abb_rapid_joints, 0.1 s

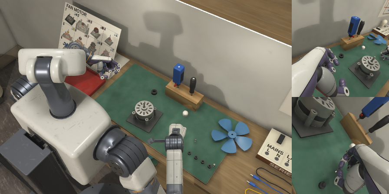R joints -10 37 -21 122 21 -51 6, 424 -187 828, 16 -1 -99, 85 50 14, 0, tips 18 35 106, 20 54 108, 6 44 64, -10 41 58, -22 41 52. L joints 4 40 1 112 84 -73 11, 453 209 982, -24 -66 -71, -94 34 0, 22, tips 16 -21 106, 17 -72 108, 7 -43 74, -10 -40 66, -21 -39 60. Torso joints 767. Base. Camera -198 -523 2085, 47 38 -80, 60 -80 -2
T_ROB_R: MoveAbsJ [-9.9,37.1,-21.1,122.2,20.6,-51.4,5.6], vmax, fine, tool0;
T_ROB_R: g_MoveTo 0.0;
T_ROB_R: Set_thumb [17.6,35.4,106.0];
T_ROB_R: Set_index [19.5,54.1,108.3];
T_ROB_R: Set_middle [6.5,44.0,64.4];
T_ROB_R: Set_ring [-10.3,41.2,57.6];
T_ROB_R: Set_little [-21.6,40.8,52.2];
T_ROB_L: MoveAbsJ [3.8,39.8,1.4,112.0,83.9,-72.7,11.3], vmax, fine, tool0;
T_ROB_L: g_MoveTo 21.9;
T_ROB_L: Set_thumb [16.3,-20.8,106.2];
T_ROB_L: Set_index [16.6,-72.2,107.6];
T_ROB_L: Set_middle [6.7,-43.2,74.1];
T_ROB_L: Set_ring [-9.8,-40.1,65.8];
T_ROB_L: Set_little [-21.1,-38.8,59.8];
Set_torso [766.8];
Set_base [0.0,0.0,0.0];

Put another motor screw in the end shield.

T_ROB_R: MoveAbsJ [-9.5,37.6,-20.6,123.9,21.2,-53.2,6.1], vmax, fine, tool0;
T_ROB_R: Set_thumb [18.3,39.3,104.2];
T_ROB_R: Set_index [19.9,50.8,106.6];
T_ROB_R: Set_middle [6.5,44.1,64.4];
T_ROB_R: Set_ring [-10.5,41.4,57.5];
T_ROB_R: Set_little [-21.2,40.8,52.0];
T_ROB_L: Set_index [16.3,-72.9,108.1];
T_ROB_L: Set_middle [6.7,-43.5,73.4];
T_ROB_L: Set_ring [-9.9,-39.9,65.7];
T_ROB_L: Set_little [-21.6,-38.8,59.9];
Set_base [0.0,-0.1,0.0];
